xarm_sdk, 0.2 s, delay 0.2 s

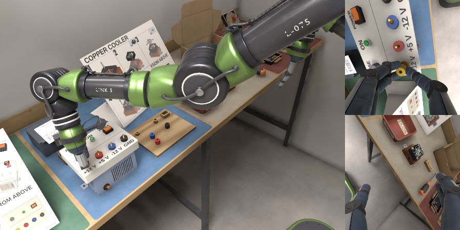R 491 -79 172, 57 14 -81, 80 -30 51, 126, tips 0 -75 146, 12 74 147, -12 74 147. L 525 661 146, 23 -4 -97, -96 15 -23, 6, tips 0 13 145, 12 -11 146, -12 -10 146. Base. Camera -64 722 703, 66 -41 -63, -57 -82 -7
right.set_servo_cartesian([491.1, -79.1, 172.4, 147.6, -16.7, 79.8])
right.set_gripper_position(850)
right.move_thumb(0.0, -74.9, 145.6)
right.move_index(11.5, 73.7, 146.7)
right.move_middle(-11.5, 73.7, 146.7)
left.set_servo_cartesian([524.7, 661.0, 145.5, -166.5, -0.1, -99.0])
left.set_gripper_position(43)
left.move_thumb(0.0, 13.0, 145.1)
left.move_index(11.5, -10.9, 146.1)
left.move_middle(-11.5, -10.0, 146.5)
base.move(0.0, 0.0, 0.0)

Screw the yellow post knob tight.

right.set_servo_cartesian([490.9, -79.3, 172.4, 147.6, -16.7, 79.8])
right.move_index(11.5, 73.6, 146.8)
right.move_middle(-11.5, 73.6, 146.8)
left.set_servo_cartesian([526.1, 663.0, 146.5, -167.0, -0.2, -160.0])
left.set_gripper_position(0)
left.move_thumb(0.0, -0.5, 139.2)
left.move_index(11.5, -2.1, 142.4)
left.move_middle(-11.5, -2.0, 142.7)
base.move(0.0, -0.1, 0.0)
